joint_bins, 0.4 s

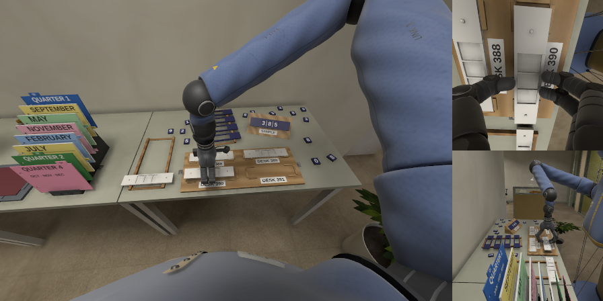R joints 111 10 -112 129 -62 5 22, 487 76 39, 0 2 -100, -100 -8 0, 40, tips 0 -32 159, 15 31 160, -15 31 160. Torso joints 574. Base. Head 1 50. Camera 133 -2 606, 64 1 -76, 1 -100 0

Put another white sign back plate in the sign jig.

127 130 126 130 128 125 127 43 128 128 128 128 128 128 128 128 128 129 128 128 128 128 128
